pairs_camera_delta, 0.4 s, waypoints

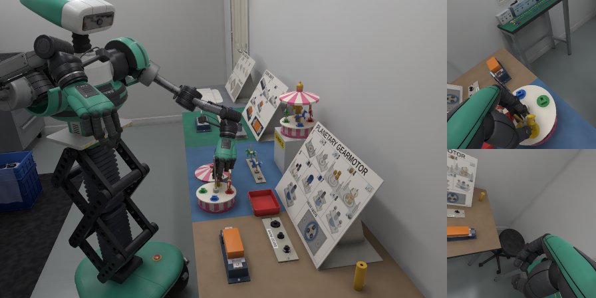R -258 -14 762, 3 90 43, 79 24 -56, 13, tips 15 33 124, 24 61 126, 6 61 125, -10 40 66, -21 39 60. L -22 92 1258, -14 89 44, 5 -43 90, 9, tips 15 -34 125, 24 -57 126, 6 -59 125, -10 -43 56, -22 -42 51. Base. Camera 1512, -4 -90 -43

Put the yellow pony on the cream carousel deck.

R: position x=+0 y=+0 z=+0 grip=-1 thumb thumb_x=+0 thumb_y=+0 thumb_z=+0 middle middle_x=+0 middle_y=+0 middle_z=+0 ring ring_x=+0 ring_y=+0 ring_z=+0 little little_x=+0 little_y=+0 little_z=+0 | L: position x=+12 y=+1 z=-4 rotation rx=+0.7 ry=+14.4 rz=+6.9 grip=-9 thumb thumb_x=+3 thumb_y=-17 thumb_z=-6 index index_x=-2 index_y=+10 index_z=-4 middle middle_x=+0 middle_y=+6 middle_z=-2 ring ring_x=+0 ring_y=+0 ring_z=+0 little little_x=+0 little_y=+0 little_z=+0 | base forward=+0 left=+0 turn_left=+0.0
